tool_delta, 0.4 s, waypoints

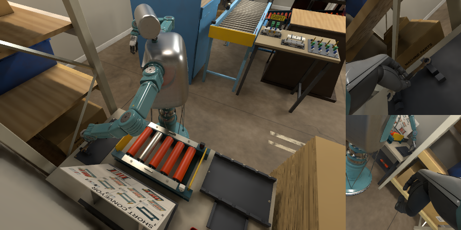R -321 746 1355, 0 100 0, -32 0 -95, 9, tips 17 30 106, 18 64 107, 7 44 75. L -500 897 552, -4 100 2, 90 5 -44, 9, tips 15 -36 124, 21 -60 125, 4 -60 125. Base. Camera 941, 1 76 65, 100 -1 0

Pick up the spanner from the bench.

R500500500500500500499t500500500i500500500m500500500 L509545456500501525491t501490497i500506498m500504498 B500500500
